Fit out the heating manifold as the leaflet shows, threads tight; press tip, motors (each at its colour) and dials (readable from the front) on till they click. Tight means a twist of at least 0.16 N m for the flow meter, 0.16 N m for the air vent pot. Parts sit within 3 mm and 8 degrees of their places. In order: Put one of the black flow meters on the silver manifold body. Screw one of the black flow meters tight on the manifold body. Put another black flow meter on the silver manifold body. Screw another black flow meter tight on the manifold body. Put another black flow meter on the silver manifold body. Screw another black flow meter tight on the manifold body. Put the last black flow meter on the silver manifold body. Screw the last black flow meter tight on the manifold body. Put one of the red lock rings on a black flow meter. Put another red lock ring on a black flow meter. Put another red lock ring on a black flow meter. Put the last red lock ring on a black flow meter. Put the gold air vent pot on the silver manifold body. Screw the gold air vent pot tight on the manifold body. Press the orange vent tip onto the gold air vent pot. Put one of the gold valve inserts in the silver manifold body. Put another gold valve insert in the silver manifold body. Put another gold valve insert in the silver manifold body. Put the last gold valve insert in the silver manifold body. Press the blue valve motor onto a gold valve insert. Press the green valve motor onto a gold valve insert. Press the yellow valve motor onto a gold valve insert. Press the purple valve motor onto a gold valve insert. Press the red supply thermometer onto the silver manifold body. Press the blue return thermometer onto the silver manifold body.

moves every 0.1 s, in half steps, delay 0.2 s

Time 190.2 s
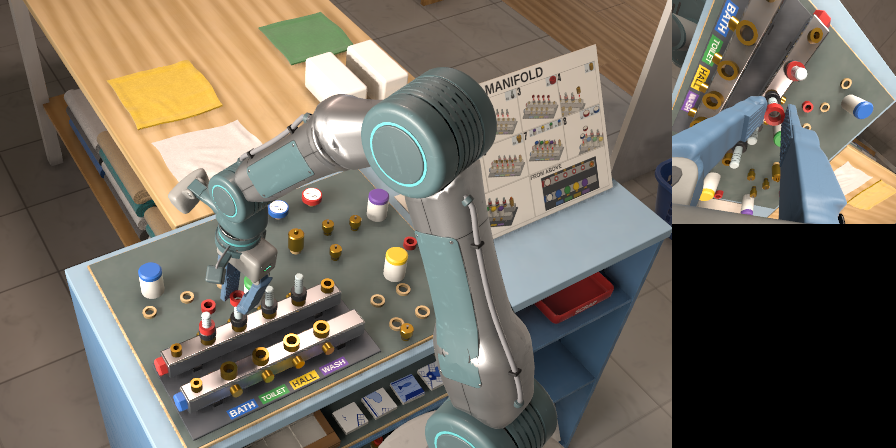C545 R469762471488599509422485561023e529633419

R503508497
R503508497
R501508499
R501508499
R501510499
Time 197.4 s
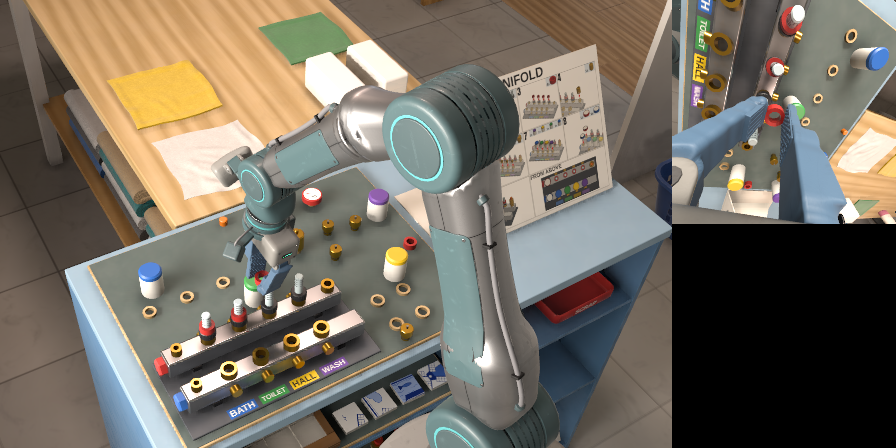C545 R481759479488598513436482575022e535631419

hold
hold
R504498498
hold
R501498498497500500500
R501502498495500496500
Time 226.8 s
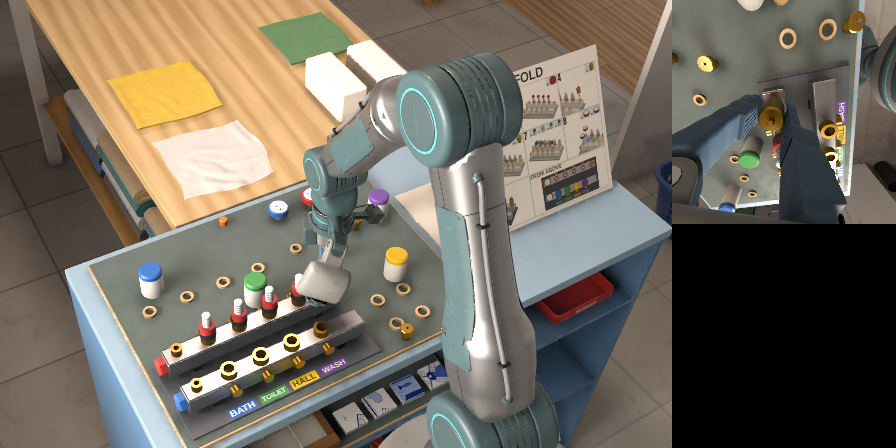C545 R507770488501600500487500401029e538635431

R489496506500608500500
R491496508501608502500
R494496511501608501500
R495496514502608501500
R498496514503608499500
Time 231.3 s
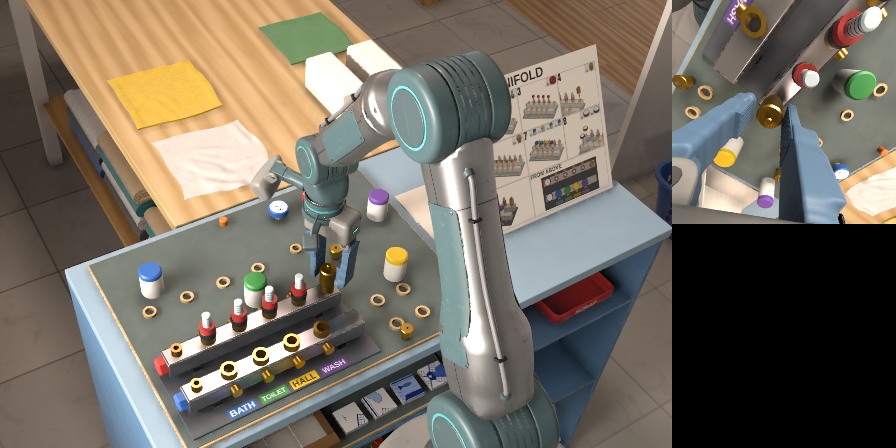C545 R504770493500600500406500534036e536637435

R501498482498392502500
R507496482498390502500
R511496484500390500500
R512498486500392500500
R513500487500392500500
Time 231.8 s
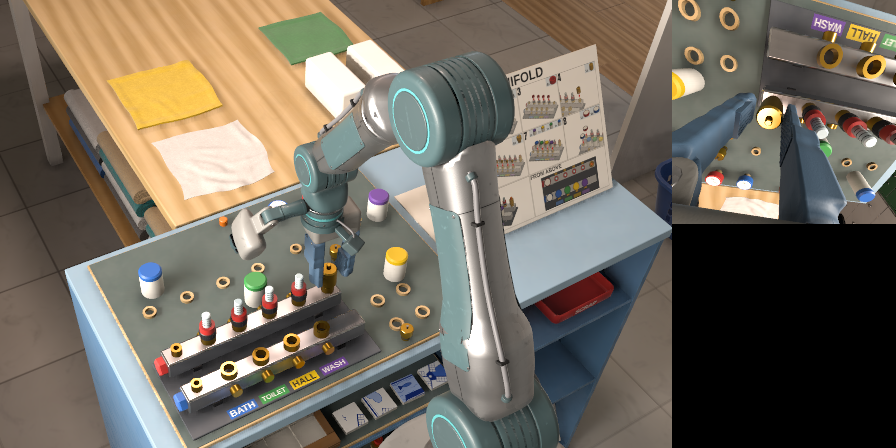C545 R504770489500600500423500436036e537636432

R514498492498392501500
R517496494498392501500
R518498497500392500500
R518498501500390500500
R516498504500390498500
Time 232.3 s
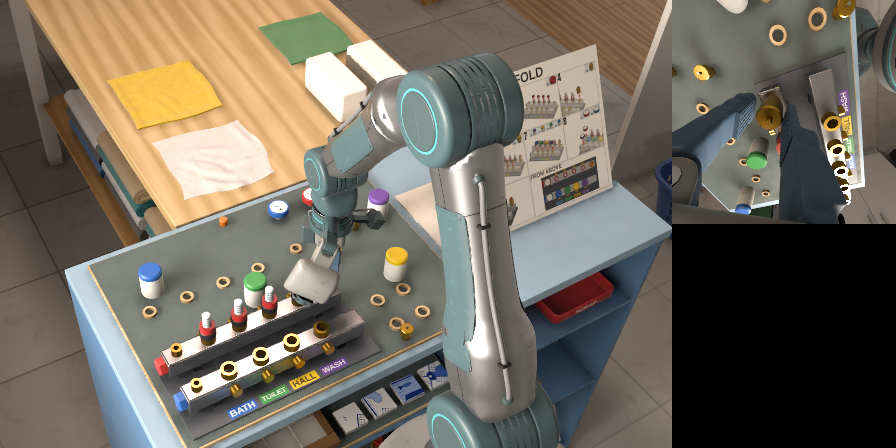C545 R508770487499600500515500401036e539635431

R514498507501392498500
R512498510500392500500
R510498513500392500500
R506498513501392502500
R503498514501396502500
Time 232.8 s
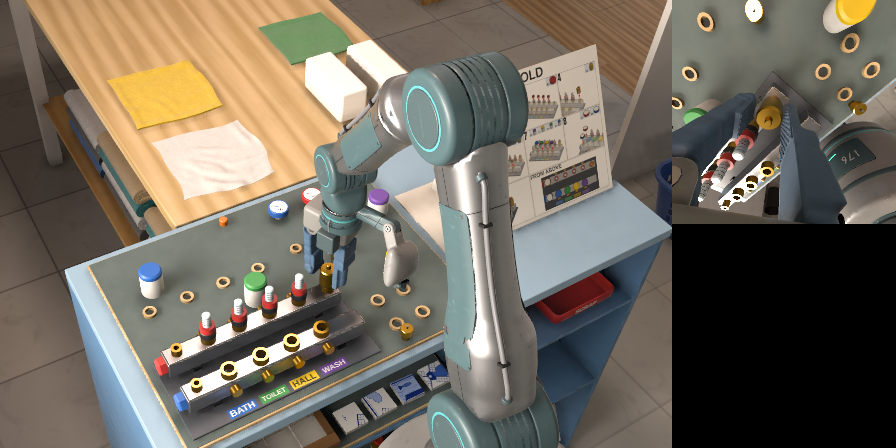C545 R511770489500600500588500453036e540635432

R500498510502416500500
R498498506502440498486
R498498502502470500500
R500498500500492500500
R502496499500500500500
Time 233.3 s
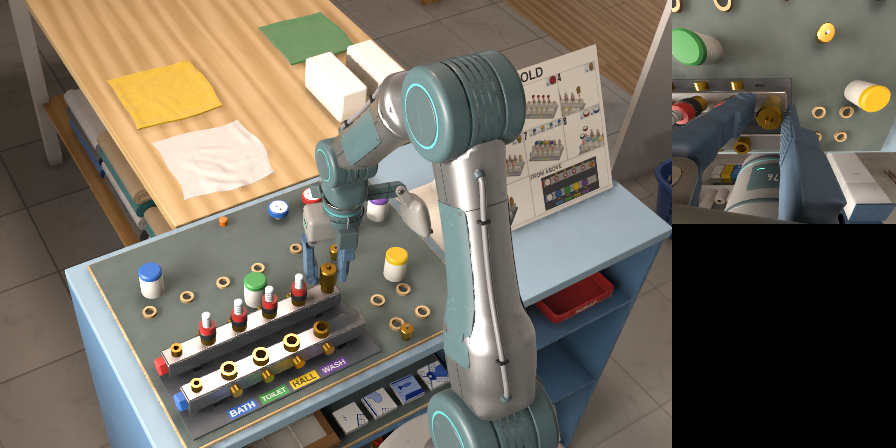C545 R511770492500600500596500529030e539636434

hold
R504496499500502500492
hold
hold
R504496493500546500500
R502496486500592500500
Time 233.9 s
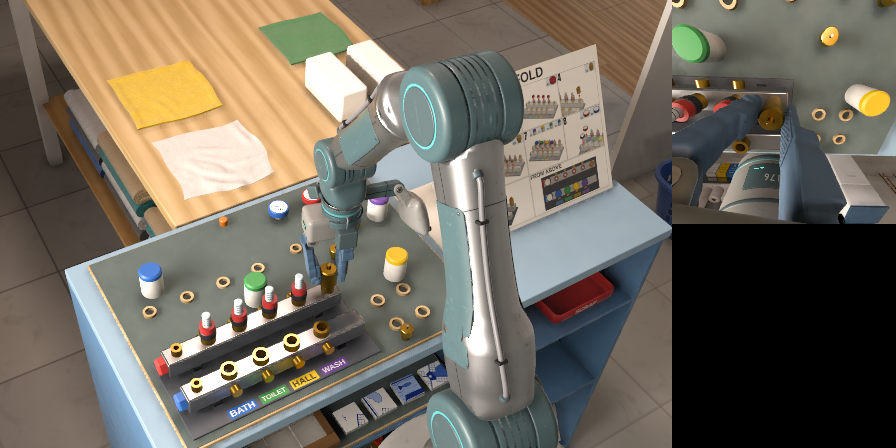C545 R511770492500600500595500530029e539636434

R501496484500610500500
R497496484500610500500
R494496485500610500500
R491496487500610500500
R491496489498608501500
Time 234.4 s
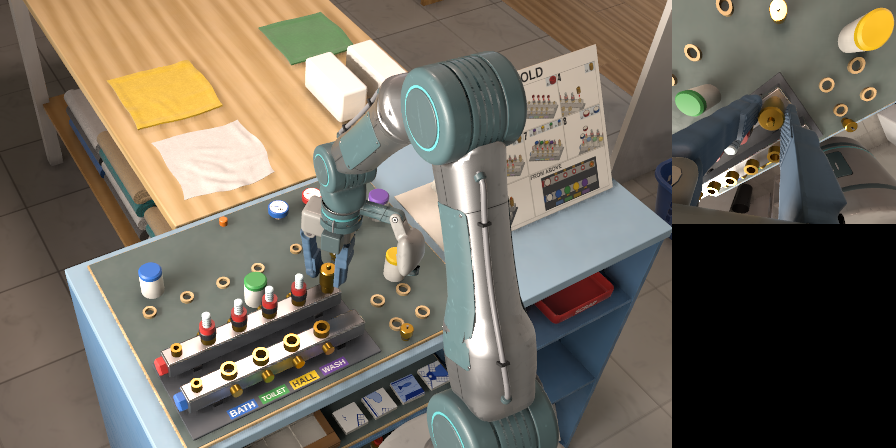C545 R511770489500600501585500447029e539635432

R489496491499608502500
R488496493500608500500
R486496498499608502500
R486496501500610502500
R486496504500610502500
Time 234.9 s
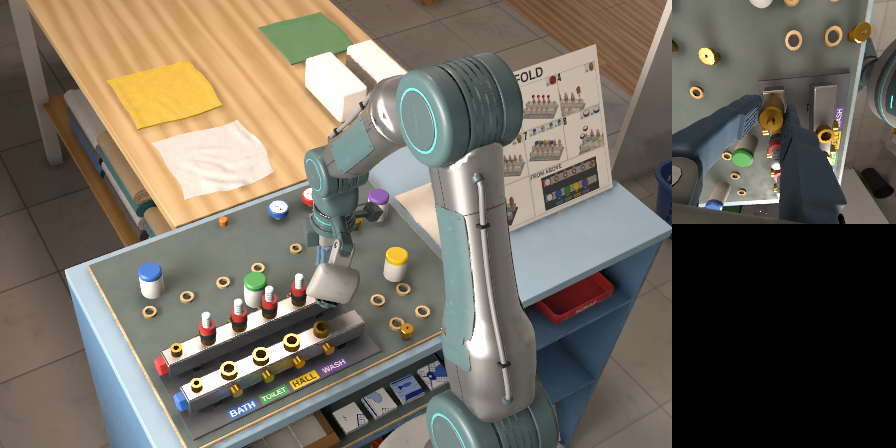C545 R507770488501600500498500400029e538635432

R489496506501608502500
R491496508501608502500
R493496510501608501500
R496496512500608500500
R498496514500608500500
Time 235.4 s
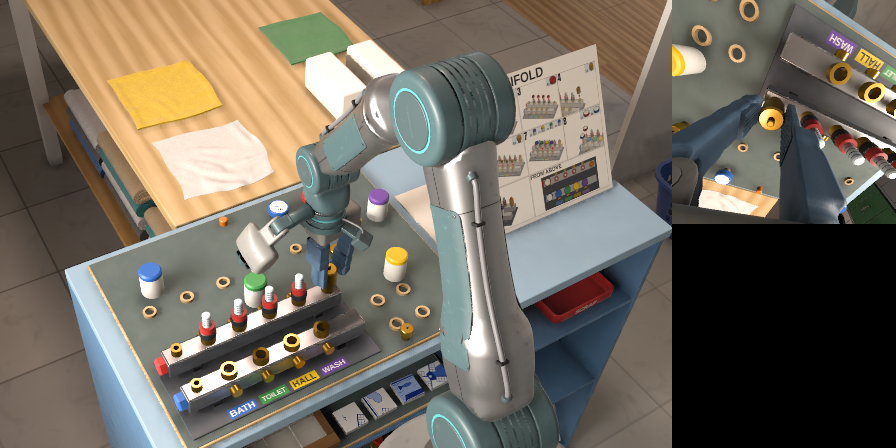C545 R505770489500600500418500442029e536636433

R501496515502608498500
R504496514502608498500
R507496513502608498500
R509496511501608497500
R511496509500608497500
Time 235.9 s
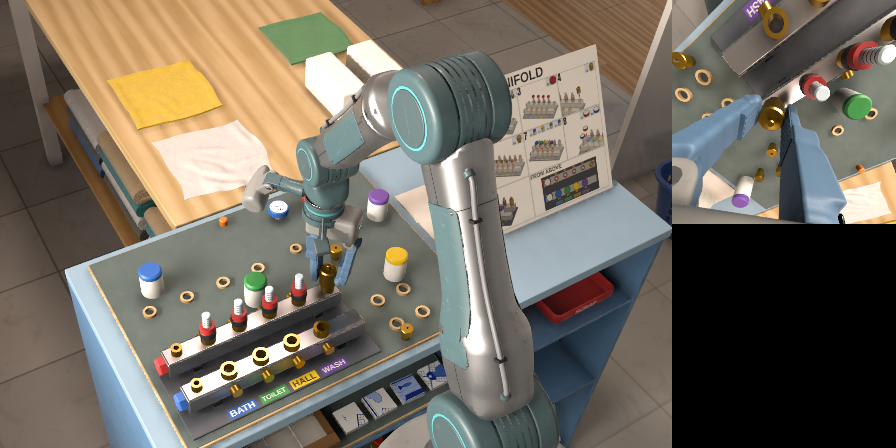C545 R504771493499600499413499550029e536638435

R513496506500608497500
R516496505499608497500
R516496501499608497500
R516496498498608496500
R516496495498608496500
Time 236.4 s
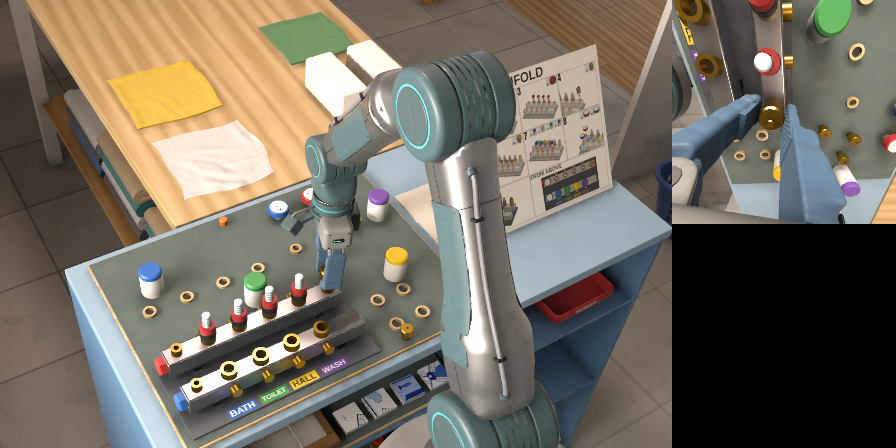C545 R507771495499600500498500600029e538637436

R514496491497604499500
R511496491499584498500
R510496494499560498515
R507496495499530499507
R506496499498508499500
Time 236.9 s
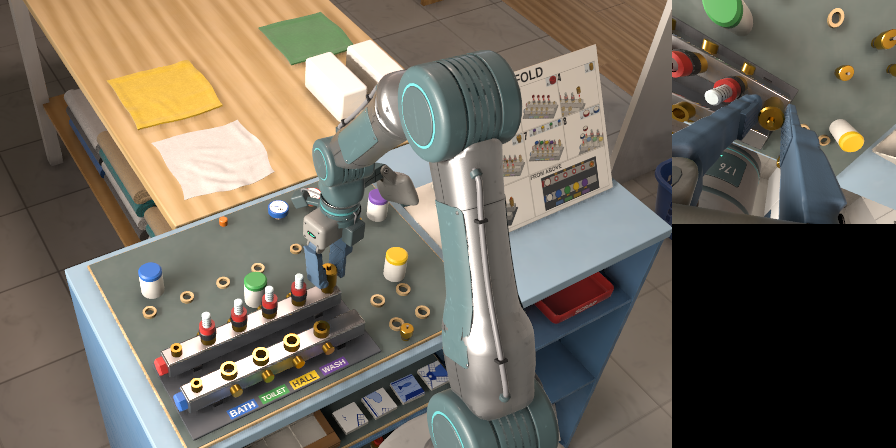C545 R510771494500600501578500563029e539636435

hold
R500498500500492500500
R496498502500456500500
R493498507500416500500
R491498508500398500500
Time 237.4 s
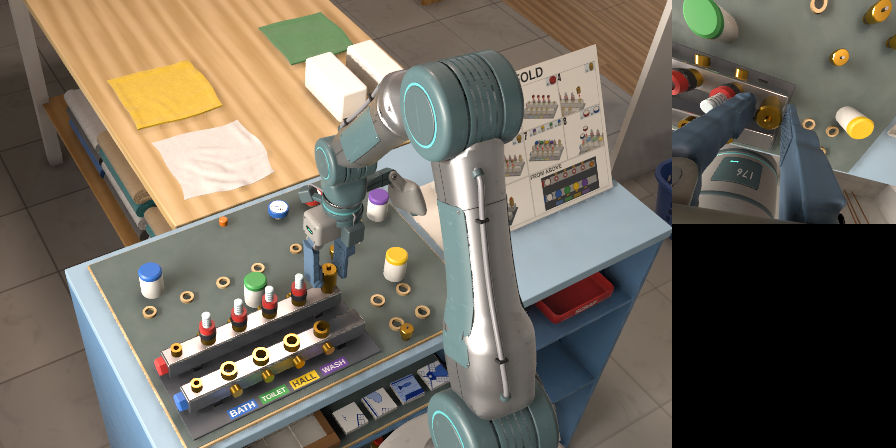C545 R511770494500600500579500561036e539637435

R488498504500396500500
R485498501501394502500
R483498498501394502500
R486498497500396502500
R487498494500396500500
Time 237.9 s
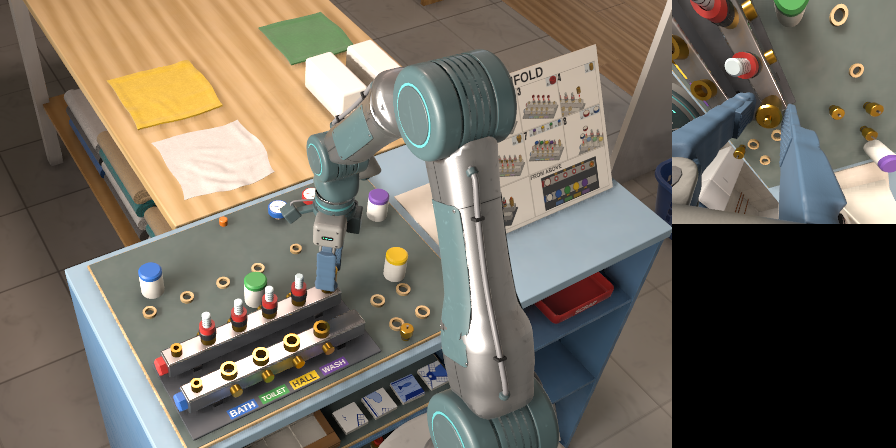C545 R508770496500600500495500600036e537638436

R487498489500396500500
R489498487499396502500
R492496485500396503500
R494496485500396503500
R496498482500396500500
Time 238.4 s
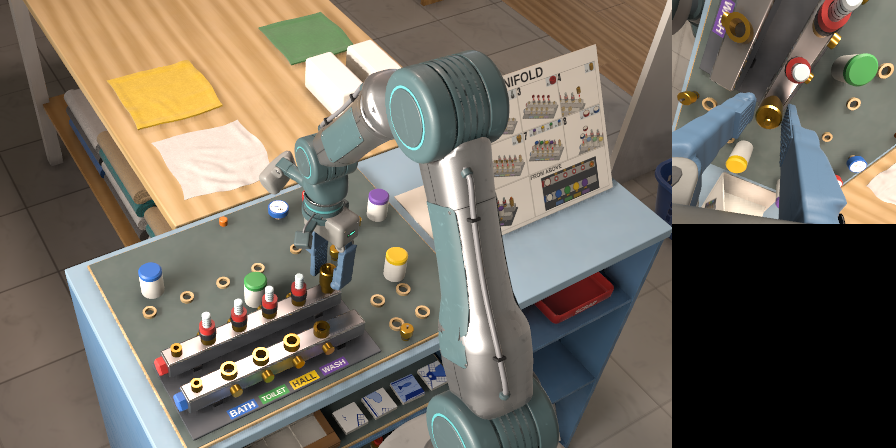C545 R504771494500600500414500550036e536638435

R500500484500396500500
R503498484498396502500
R507496483498396502500
R510498485500396500500
R513498487500396500500
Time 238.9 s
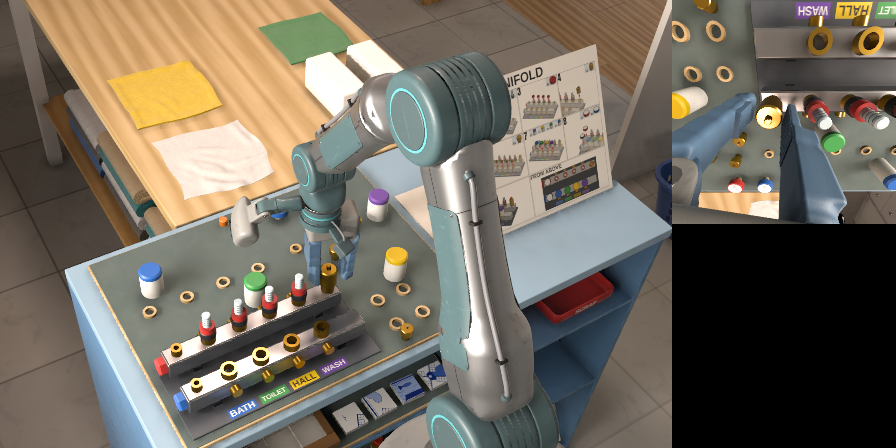C545 R504771490500600500411500455036e536636433

R514498488500396500500
R516498491500396500500
R517498495500396500500
R516498498498396500500
R516498502500394500500
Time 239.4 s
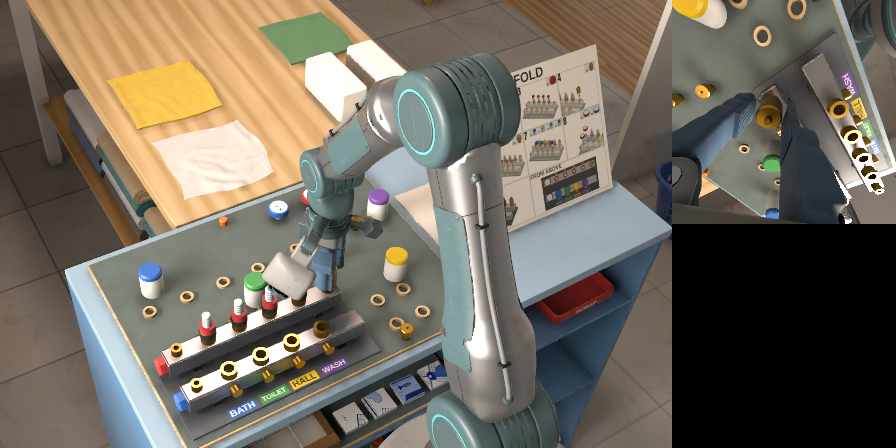C545 R507771487500600501489501401036e538635431

R515498505500394500500
R514496508500396500500
R512498510500400500500
R507498507501418499500
R502498506502442499486
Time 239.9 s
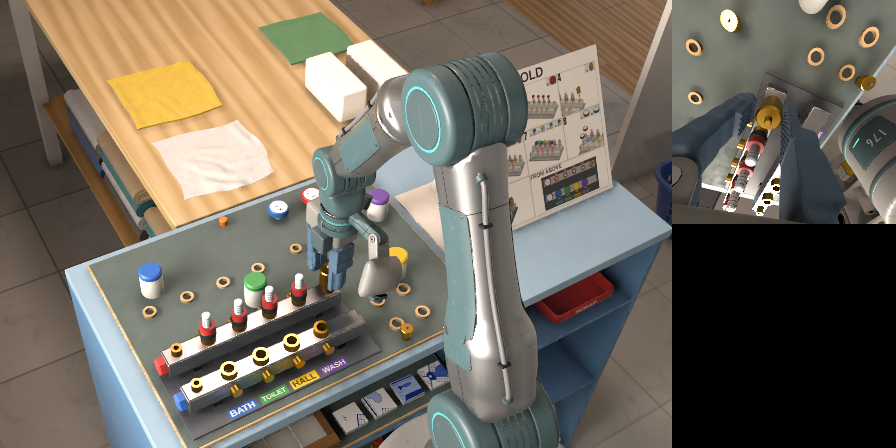C545 R511770489499600500577500436036e540635432

R501498502502470499500
R502498499
hold
hold
R503498497500502500492
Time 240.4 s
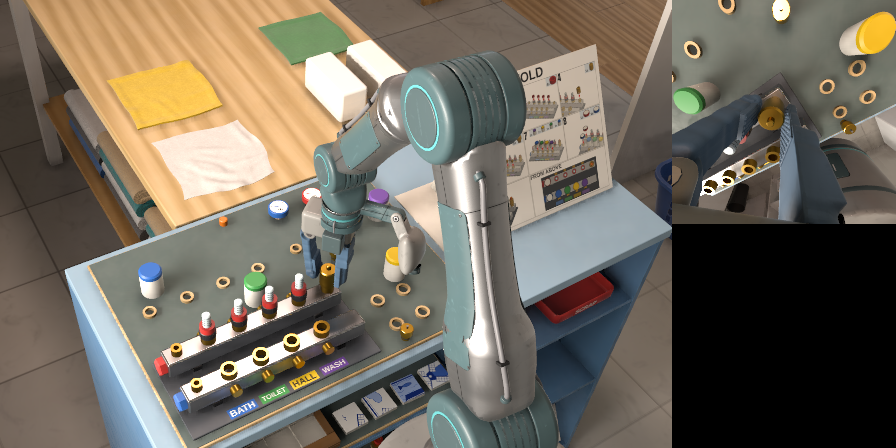C545 R511771490500600500595500469029e539635433

hold
hold
R499498492500546500500
R495498487500590500500
R494498487500606500500
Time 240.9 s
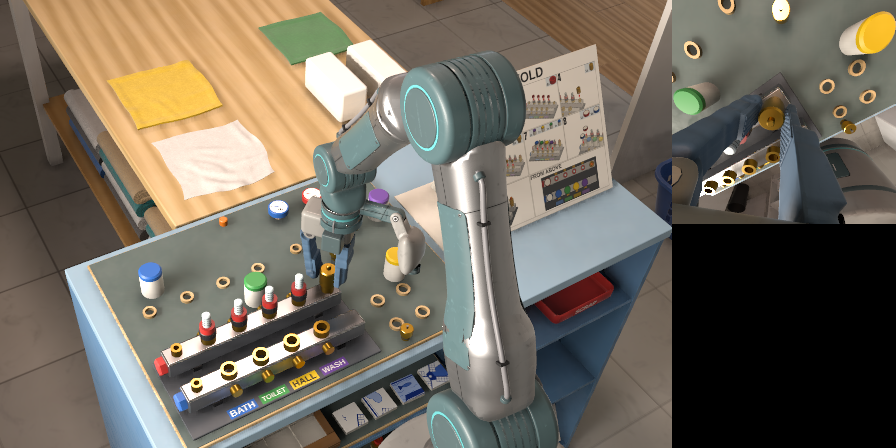C545 R511771490500600500590500456028e539635432

R491498489498606501500
R489498491499608502500
R488498493500608500500
R487498496499606502500
R486498501500606502500
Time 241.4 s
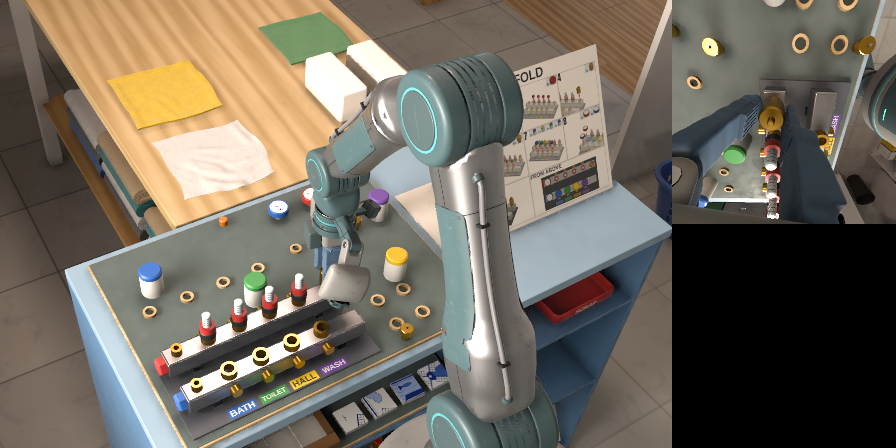C545 R508771488501600500510500401028e538635431

R488498503500606502500
R489498506501606502500
R491498508500606500500
R492498509501606502500
R494498511502606501500
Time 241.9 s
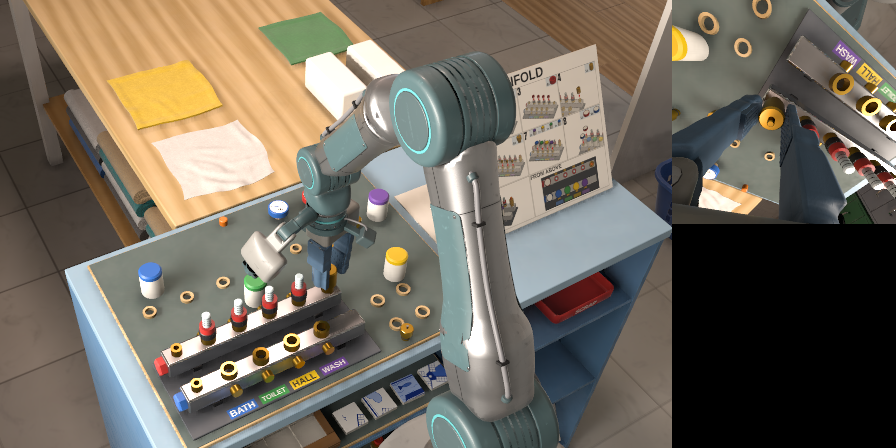C545 R505771489500600499421500438028e536636433

R498498513502606501500
R501498513502606499500
R503498514502606498500
R506498513502606498500
R509498512501606497500
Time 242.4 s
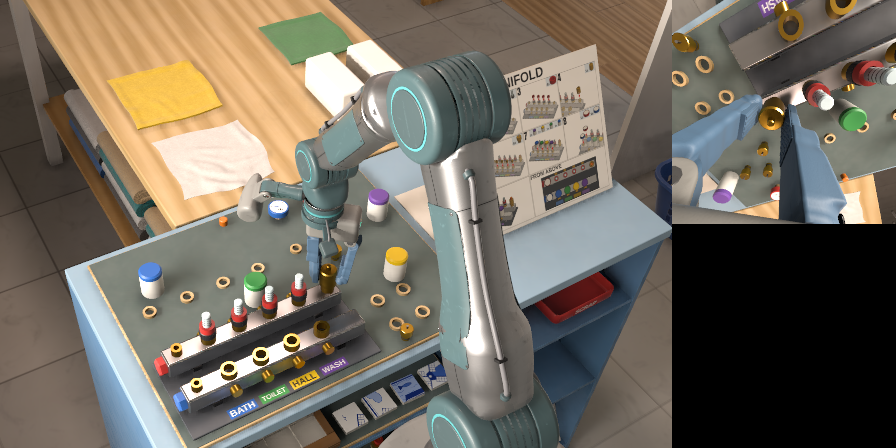C545 R504771493499600499406500534028e536637435

R511498510501606497500
R513498507500606497500
R514498505499606497500
R514498502499602497500
R512496500500584498500
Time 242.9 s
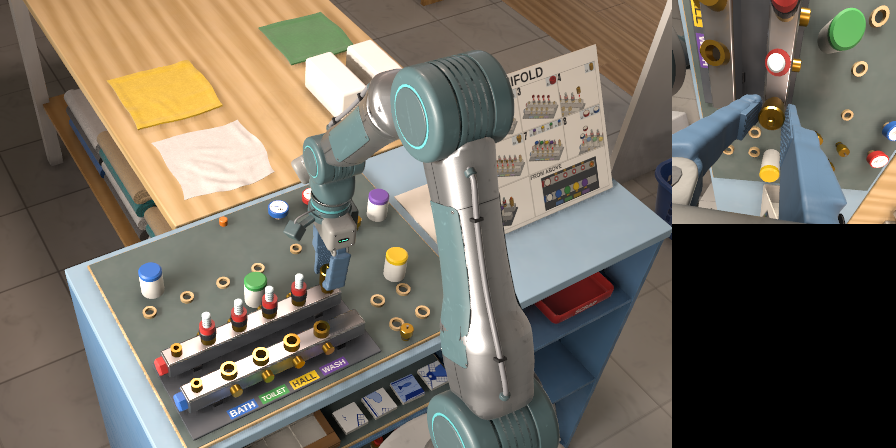C545 R507771495499600500479500598029e537638436

R510496500500562498500
R504498500498536498500
R502498502500514498500
hold
hold
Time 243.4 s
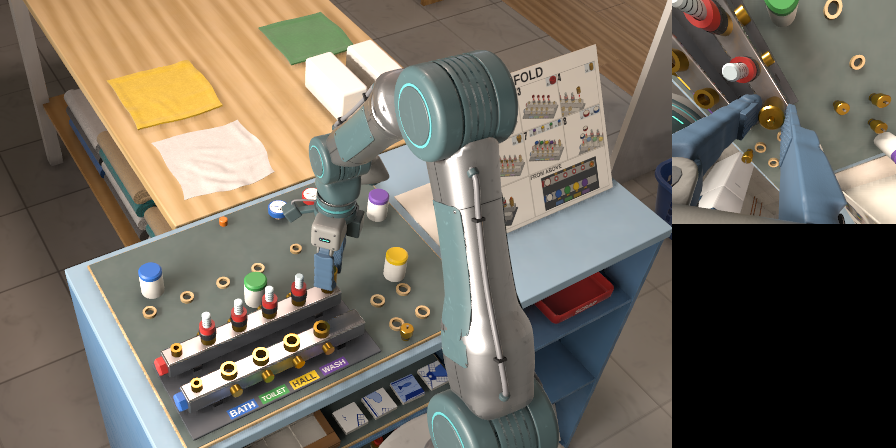C545 R509771495500600500527500596029e538637436

R502498499500500500500
hold
hold
hold
R501498498
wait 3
R502498499500500500514
R502498499500500500508
hold
R501498498
hold
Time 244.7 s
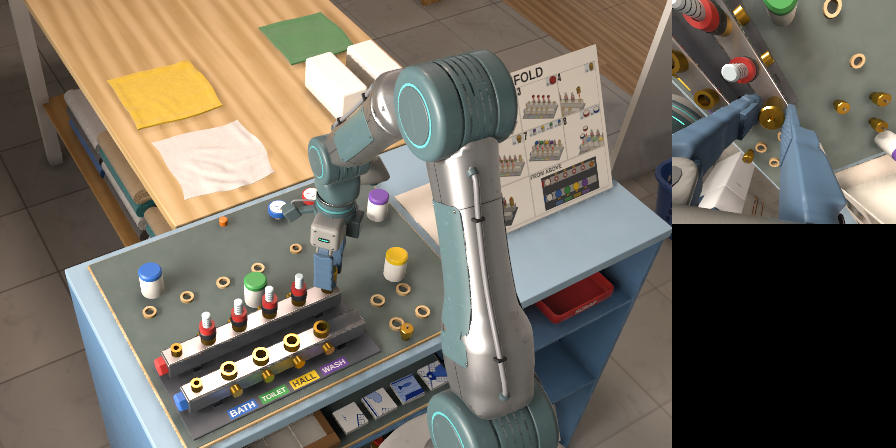C545 R509771495500600500527500596042e538637436

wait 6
R499496496
hold
hold
R500496500
R501490504
R502474506
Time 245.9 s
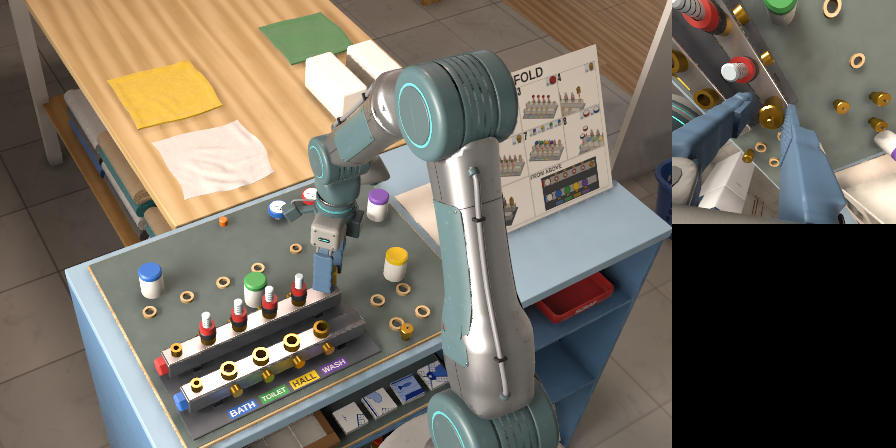C545 R509771495500600500527500596037e538637436

R501460502
R501456498
R498462501500498500481
R487478512502494499500
R470492525504486499500
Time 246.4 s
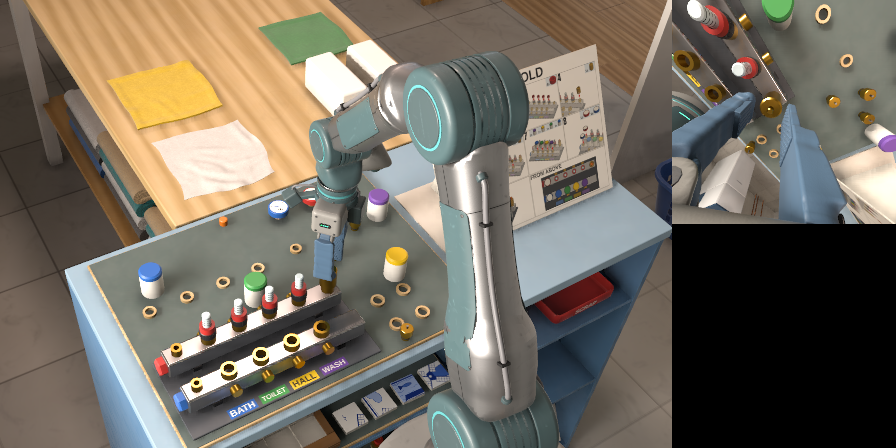C545 R509762496500600500526500596037e540635431

R448498545508476498500
R426498562512468499500
R416498571514462499500
R413498574514460500500
R413498576514460503500
